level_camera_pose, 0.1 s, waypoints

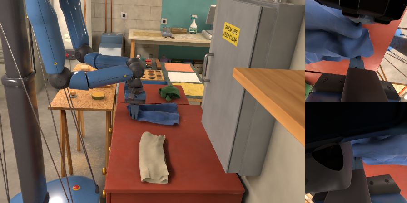R -49 588 1169, 0 100 0, 100 0 5, 3. L -63 595 1275, 0 100 0, -100 0 -5, 3. Base. Camera 1530, 2 40 92, 100 -6 0
R488647542500600500600500505003 L484649569500600500400500495003 B500500500

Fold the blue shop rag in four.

R488646542500600500600500505001 L485646570500600500400500495000
